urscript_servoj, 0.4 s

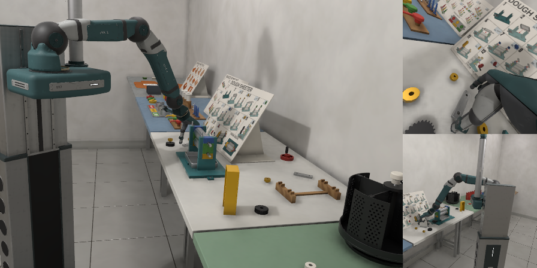R joints -82 76 76 -10 7, 135 654 879, -7 3 -100, 24 97 1, 58, tips 15 -4 124, 15 96 125, 6 43 74. Torso joints 849. Base. Camera 1283 -674 1389, -61 75 -26, 76 64 6
servoj([-1.4280, 1.3237, 1.3250, -0.1703, 0.1266])
rq_move(100)
set_thumb([0.015, -0.004, 0.124])
set_index([0.015, 0.096, 0.125])
set_middle([0.006, 0.043, 0.074])
set_torso([0.849])
set_base([0.000, 0.000, 0.0000])

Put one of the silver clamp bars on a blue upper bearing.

servoj([-1.4271, 1.3664, 1.2906, -0.1813, 0.1256])
rq_move(105)
set_thumb([0.015, -0.002, 0.125])
set_index([0.015, 0.095, 0.125])
set_middle([0.006, 0.044, 0.074])
